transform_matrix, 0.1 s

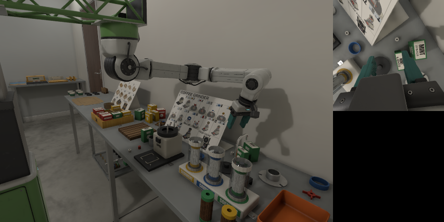R 740 -290 186, 15 33 -93, 90 -44 -1, 56. Base. Camera 23 -685 483, 59 75 -30, 79 -62 1
matrix: 0.416 0.896 0.155 0.740 0.835 -0.444 0.326 -0.290 0.361 -0.006 -0.932 0.186; gripper: 0.056
base: 0.000 0.000 0.000

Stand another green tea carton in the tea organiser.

matrix: 0.421 0.892 0.163 0.790 0.833 -0.451 0.319 -0.317 0.359 0.002 -0.933 0.155
